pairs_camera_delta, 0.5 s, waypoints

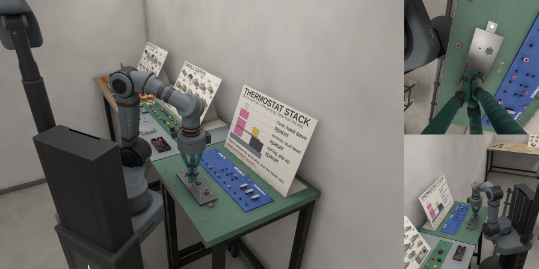R -35 168 1093, 1 88 48, 4 -48 88, 2. Base. Camera 713, -1 -88 -48

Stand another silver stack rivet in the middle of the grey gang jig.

position x=+0 y=+3 z=+2 rotation rx=+0.4 ry=+0.0 rz=-0.2 grip=-2 | base forward=+0 left=+0 turn_left=+0.0
